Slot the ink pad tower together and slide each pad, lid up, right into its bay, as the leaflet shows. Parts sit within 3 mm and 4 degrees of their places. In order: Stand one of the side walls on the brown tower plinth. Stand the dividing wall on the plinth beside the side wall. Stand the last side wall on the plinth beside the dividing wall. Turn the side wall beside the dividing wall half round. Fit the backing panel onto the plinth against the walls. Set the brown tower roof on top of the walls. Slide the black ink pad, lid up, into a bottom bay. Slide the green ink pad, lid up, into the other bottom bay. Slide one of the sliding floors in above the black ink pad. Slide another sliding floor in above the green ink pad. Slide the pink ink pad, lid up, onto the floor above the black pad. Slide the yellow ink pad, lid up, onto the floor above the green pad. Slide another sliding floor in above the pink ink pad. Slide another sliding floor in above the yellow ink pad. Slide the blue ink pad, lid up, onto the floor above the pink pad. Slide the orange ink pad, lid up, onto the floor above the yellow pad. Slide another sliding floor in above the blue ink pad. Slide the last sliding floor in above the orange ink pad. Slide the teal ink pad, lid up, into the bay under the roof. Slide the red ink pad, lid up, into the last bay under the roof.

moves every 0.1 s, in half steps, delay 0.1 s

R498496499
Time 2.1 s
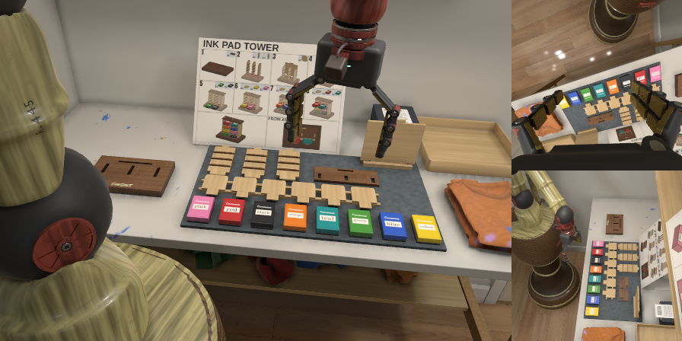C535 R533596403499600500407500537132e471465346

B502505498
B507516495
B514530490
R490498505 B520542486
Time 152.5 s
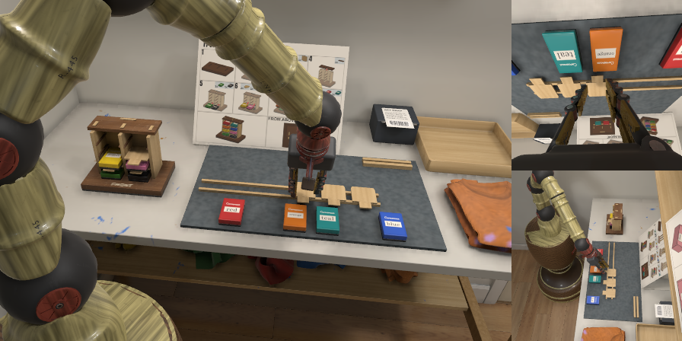C535 R529651447504590543401500510038e461521370

R496498499
hold
hold
hold
R499508502500498500500
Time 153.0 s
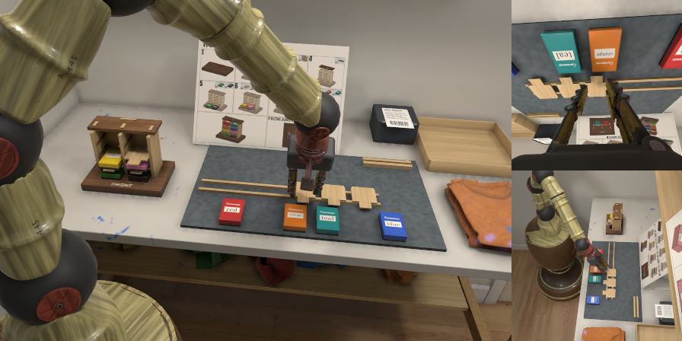C535 R529651447504590543401500510038e461521370

R499518502
R499526502502498501500
R498522499
R497514497
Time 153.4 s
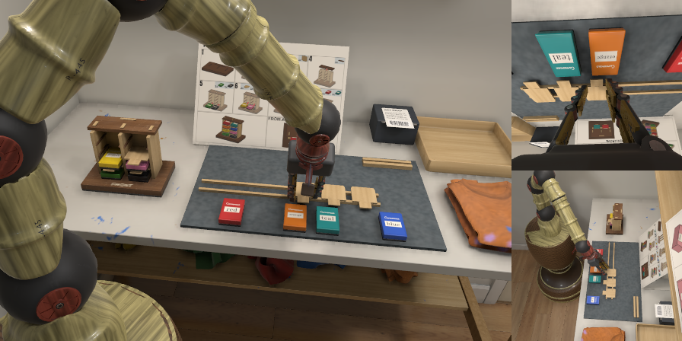C535 R529656447503590544400499509038e463523371

R498504499
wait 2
R498496499500500500478
R498498499
hold
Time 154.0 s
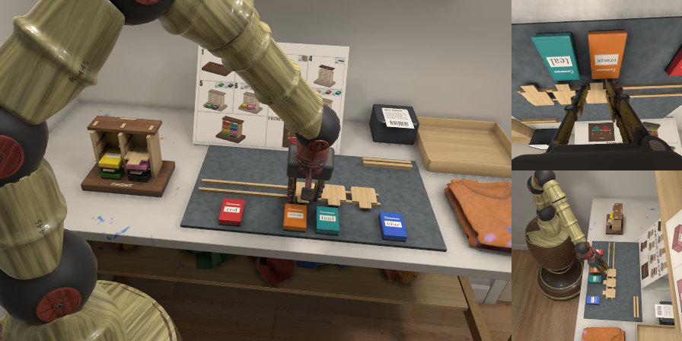C535 R529657447503590544400499509038e464524372

hold
hold
hold
hold
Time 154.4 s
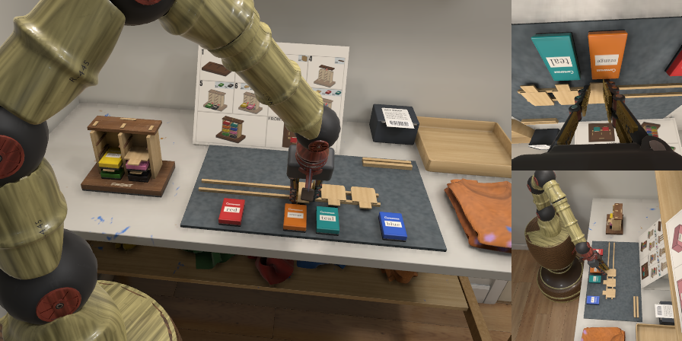C535 R529658447503590544400499509027e464524372

hold
hold
hold
R498484499
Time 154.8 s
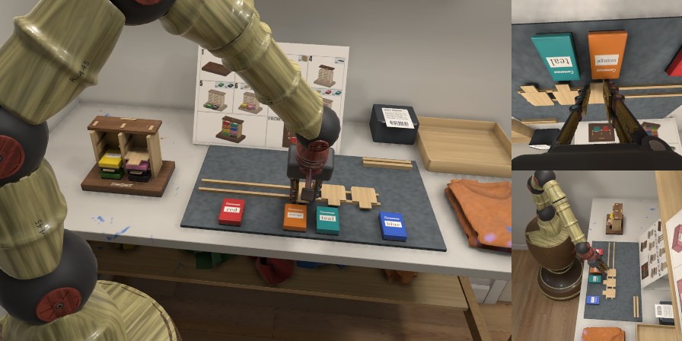C535 R529658447503590544400499509026e464524372

R496470499
R481458497
R459458496
R427462495
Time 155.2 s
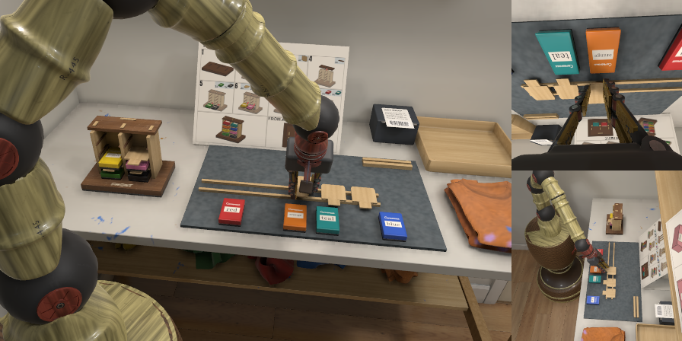C535 R527652447503590544400499509026e461522370

R403466495
R390468491
R388470492
R386472490
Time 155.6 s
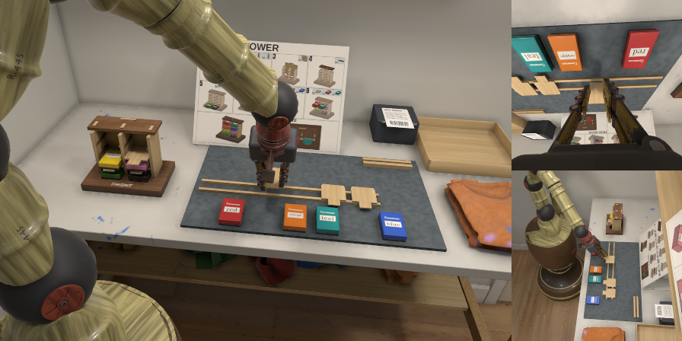C535 R504645445504590544400500510026e443515360

R388476492
R386478490
R388478492
R385482492
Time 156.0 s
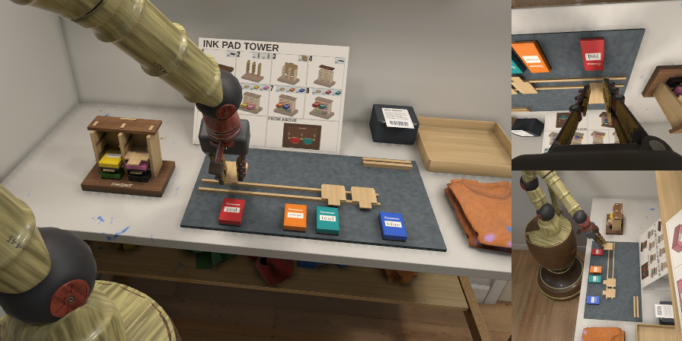C535 R484641444505590544400500510026e432512351

R385484492
R385488492500500503500
R385488492
R385492492
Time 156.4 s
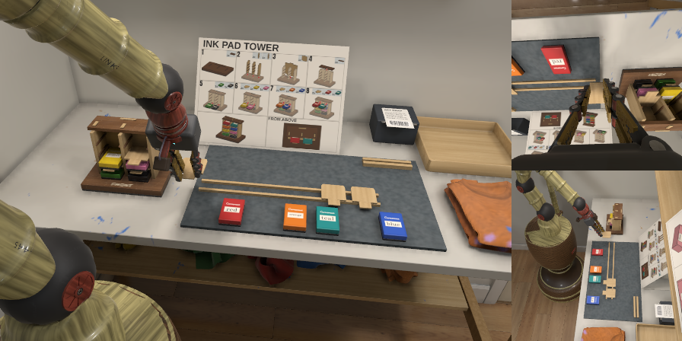C535 R460638442505590544401501510026e425511338

R383494490500498503500
R383498490e526506464
R383498490
R385502492
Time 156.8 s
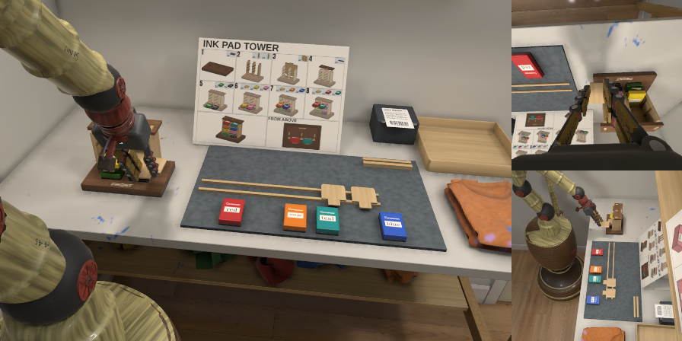C535 R434638440506590544401501510026e429511327

R388502494
R403508508
R422510522
R449510530
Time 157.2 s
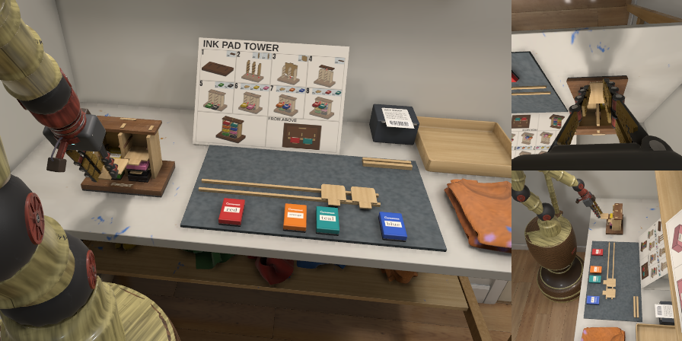C535 R416639441506590544401501510026e434512330

R471508530
R487504521
R495500509
R499498502
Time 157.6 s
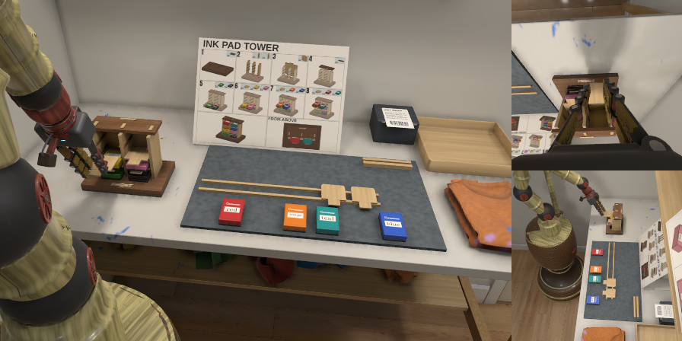C535 R410641446504590543400500510026e432512339

hold
hold
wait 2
R503496497
hold
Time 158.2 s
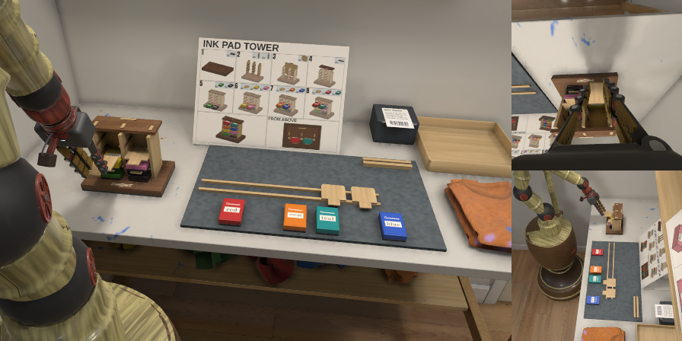C535 R410641447504590544400500510026e432512340

R503496497
hold
hold
R503498505500502500500
R504500514
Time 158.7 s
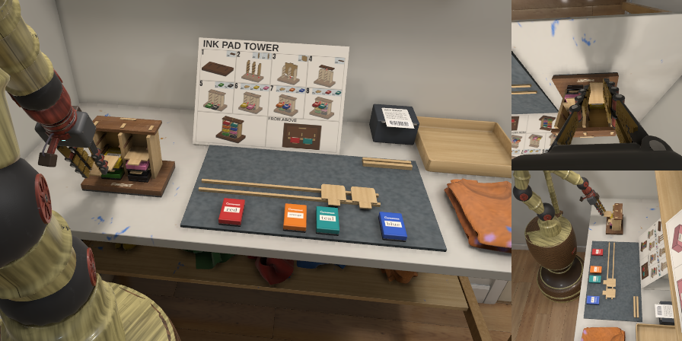C535 R410641447504590544400500510026e432512340

R503500518
R501496523
R505496528
R507496538
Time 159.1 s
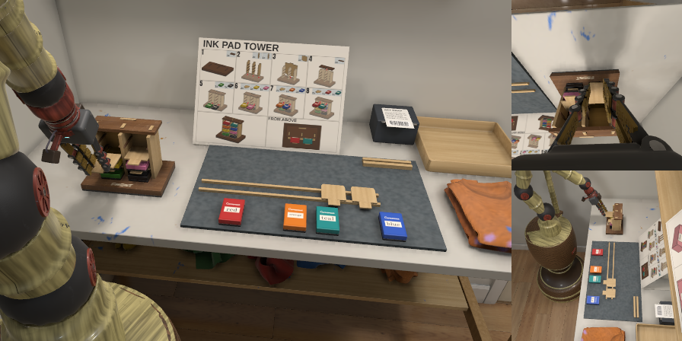C535 R410641451505590543401500510026e430511345

R507498541
R505498537
R504498522
R504496511501500498510
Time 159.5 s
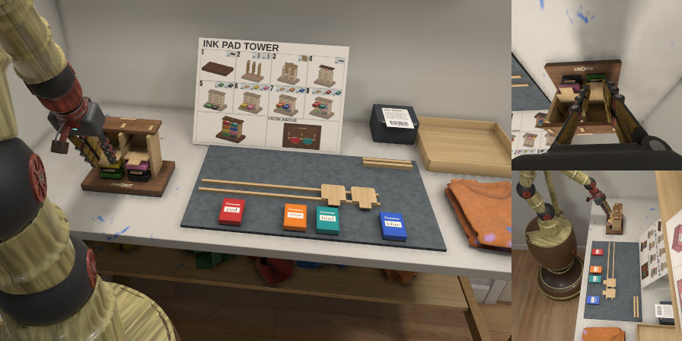C535 R411642460504590543401500510026e428511352

R502496504501500498508
hold
hold
hold
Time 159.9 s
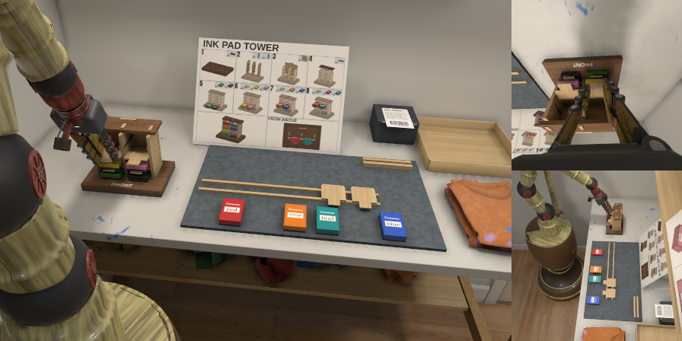C535 R411642461505590543401501510030e428511353

hold
hold
hold
R500494484
R498490469
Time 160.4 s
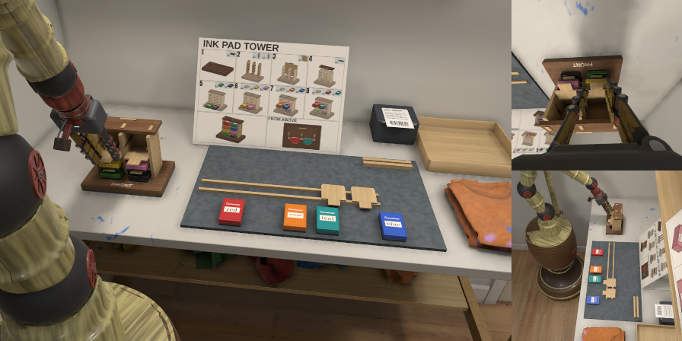C535 R411642461505590543401501510034e428511353

R500484449
R508484440499500502523
R535488443496500502500
R565496456494500500500
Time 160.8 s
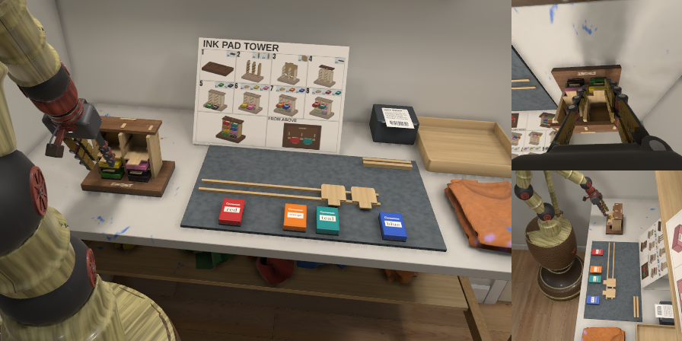C535 R414639449505590543401500510034e431511341

R592502469492500501500
R608504475492500501500
R616504477492502501500
R617504476490502499500
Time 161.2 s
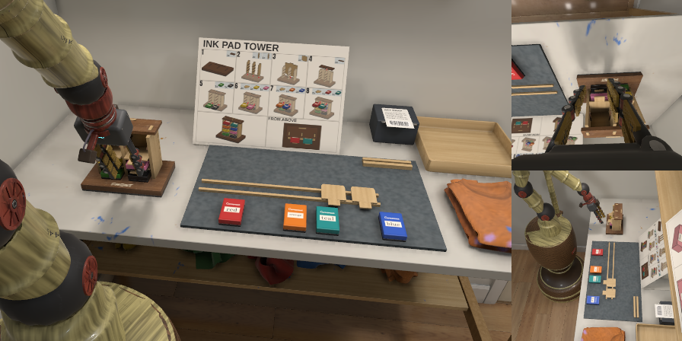C535 R434640444503592538401499510054e429510337

R619504477490500499500
R620504475490500499500
R620506475490502496500
R619506477490502496500
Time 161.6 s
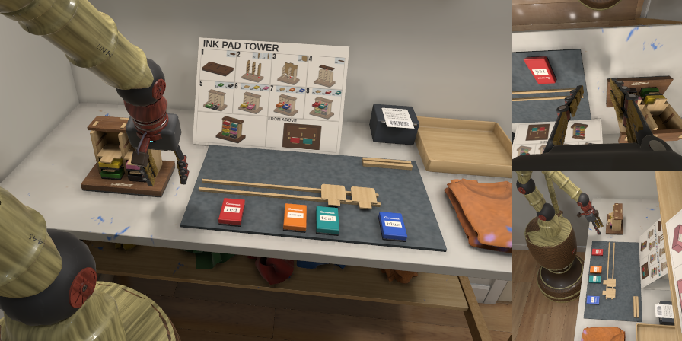C535 R455641440501594533400498509057e427509340

R617506476490502496500
R619504474491502498500
R619504474491502498500
R619504474489502498500
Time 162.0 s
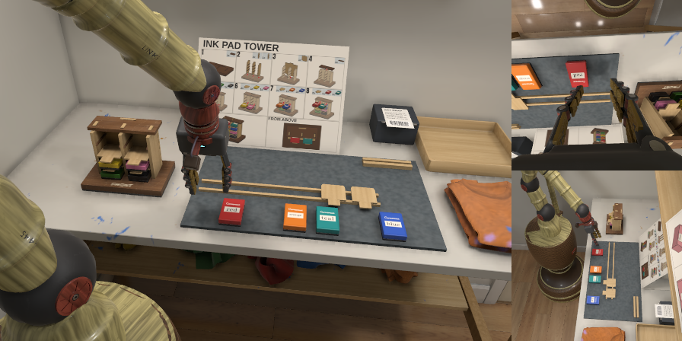C535 R479643436501596527400498510057e430509349

R617506476489500498500
R619506477490500496500
R617506476491502498500
R617504476490502499500
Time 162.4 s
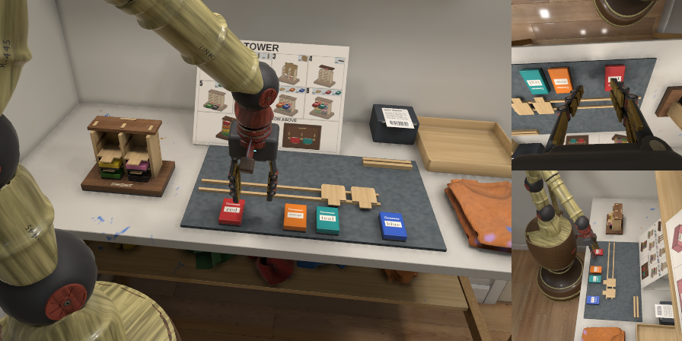C535 R502644432501598521400499510057e441511359

R617504476489500498500
R616506477490500496500
R616506477491502498500
R617504476490502499500
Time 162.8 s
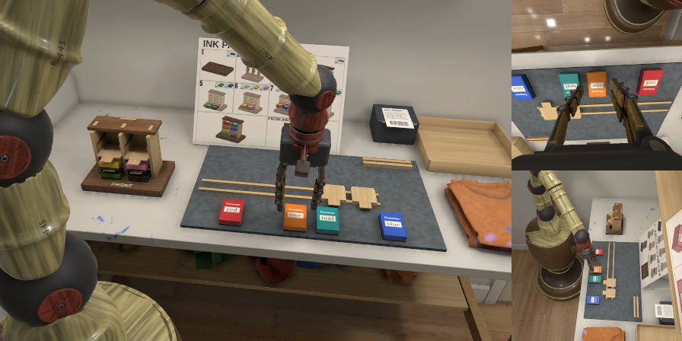C535 R526646427500599514400499510057e455514367

R617504476490500499500
R616504477490500496500
R613504477491500498500
R613504477490500499500
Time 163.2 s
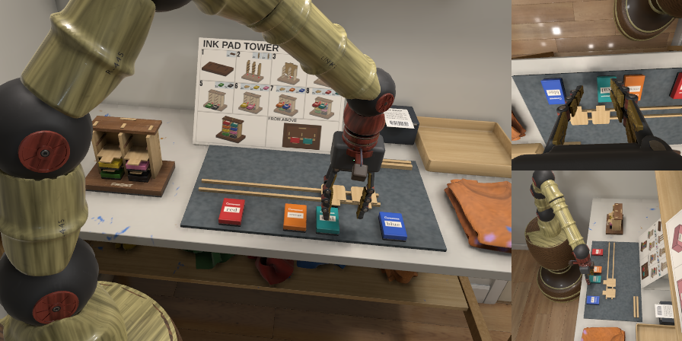C535 R550647423500600508400499510057e472520372

R609506476490502499500
R599506481491502498500
R573508484494500498500
R546508490
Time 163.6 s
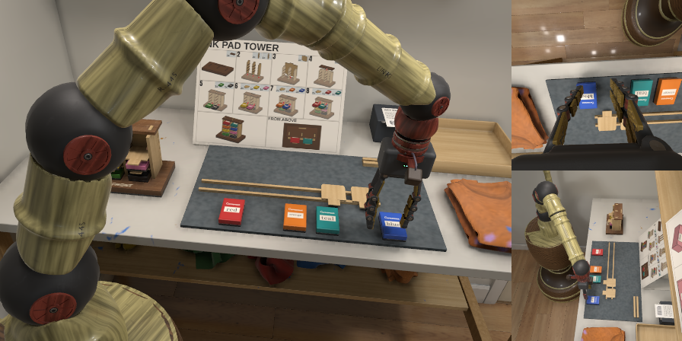C535 R572649419498600502401498510057e487529376

R522510493498500496500
R510506498
hold
hold
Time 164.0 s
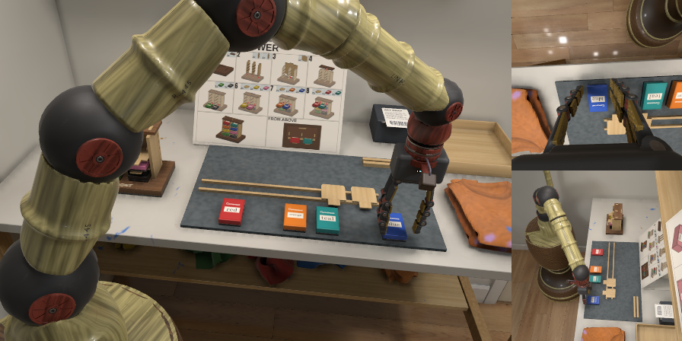C535 R576651418500600501401500510057e492532377

hold
R497498497500500500500
hold
R496498499
R494496500
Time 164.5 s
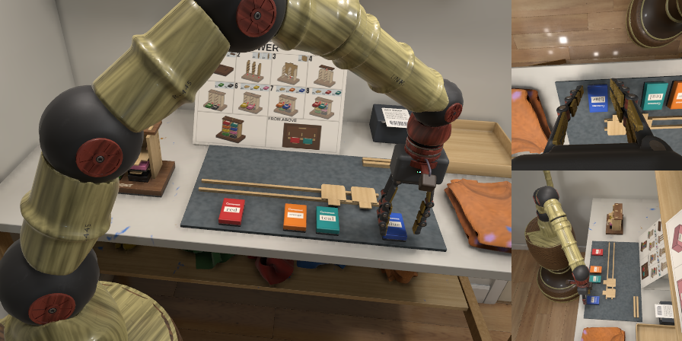C535 R576651418500600500401500510057e492532377

hold
hold
hold
R497506500
R499514502500498500500
